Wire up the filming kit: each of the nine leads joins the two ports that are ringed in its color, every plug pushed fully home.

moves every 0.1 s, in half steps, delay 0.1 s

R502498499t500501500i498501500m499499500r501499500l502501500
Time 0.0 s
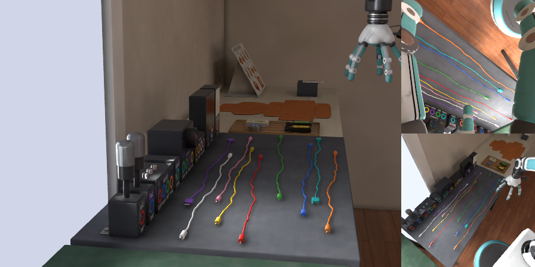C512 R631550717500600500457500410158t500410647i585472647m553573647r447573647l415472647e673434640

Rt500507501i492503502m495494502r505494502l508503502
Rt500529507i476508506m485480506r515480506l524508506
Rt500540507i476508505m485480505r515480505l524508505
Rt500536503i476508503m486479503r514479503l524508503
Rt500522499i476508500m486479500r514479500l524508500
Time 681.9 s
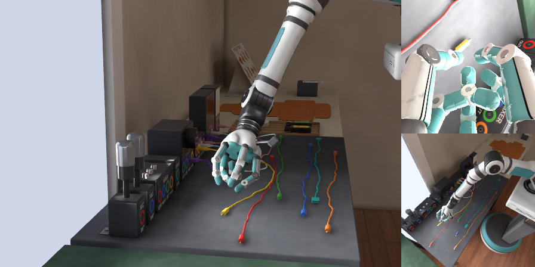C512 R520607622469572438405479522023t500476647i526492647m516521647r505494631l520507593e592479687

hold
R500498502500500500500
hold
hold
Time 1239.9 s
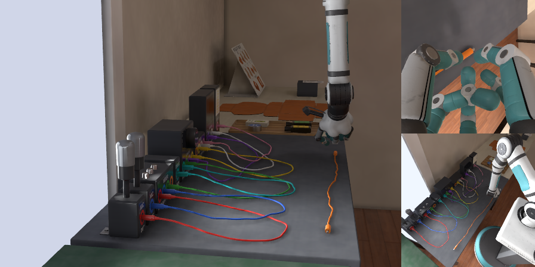C512 R611608748512572568598479505023t500476646i525492647m515521647r505493631l520507593e604461704

hold
hold
hold
R502498500t500510500r504495490
Rt500523493r507490485
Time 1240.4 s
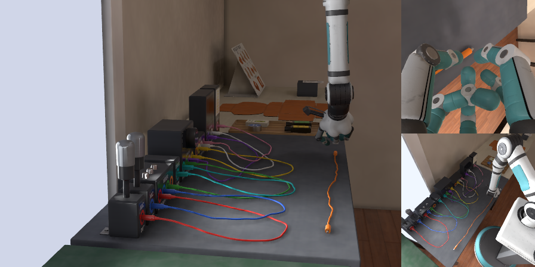C512 R611608748512572568598479505023t500476647i525492647m515521647r505493631l520507593e605461704

Rt500531481r507490485
R502498500500502500500t500533470r505493486
Rt500528469
Rt500524472r500495489
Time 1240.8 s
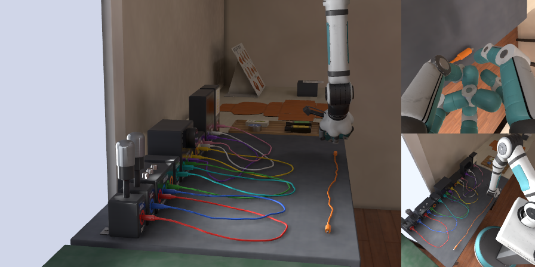C512 R611608748513572568598479504015t500501635i525492647m515521647r513488617l521506590e605461704

Rt500522470r499494489
Rt500520470r499494488
Rt500519474r499494488
Rt500518474r499493487
Rr499493486
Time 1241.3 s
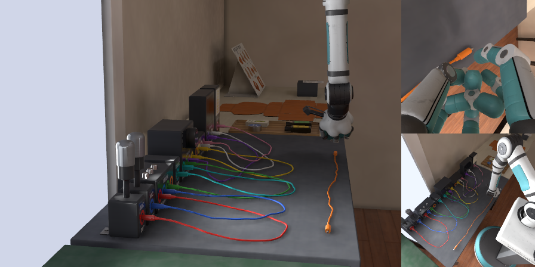C512 R611608748513572568598479504020t500510629i525492647m515521647r514490610l521508586e605461704

Rt500518473r499493486
R502502502t500518472r499493486
R506514509502502500500t500517471r499492485
R507528517r499492485
R508538523502504500500t500517475r499493485
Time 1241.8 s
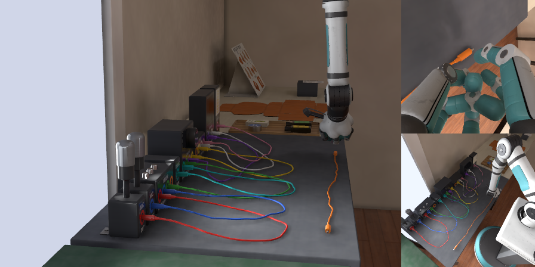C512 R612611750514572568598478503020t500511627i525492647m515521647r514490608l521508584e604464706

R511542524502504500500t500517475
R509540517
R506534509502502502500
R503528504t500516473
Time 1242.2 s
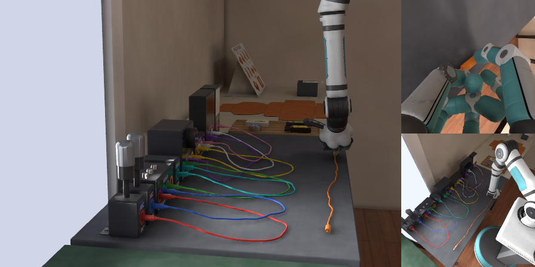C512 R613620754516571569598478500020t500512628i525492647m515521647r514491607l521508583e603474711

R502522500500500500500t500516472
R502512498t500516473
Rt500516476
Rt500516476
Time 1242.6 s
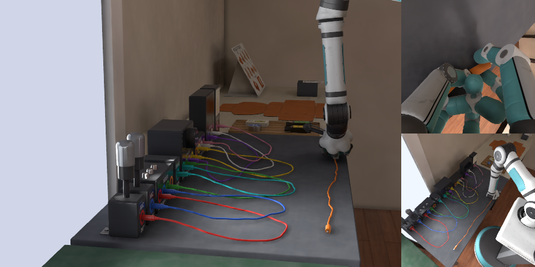C512 R613623754516571569598478500021t500512626i525492647m515521647r514490606l522508582e602477712

hold
Rt500516475
Rt500516474
hold
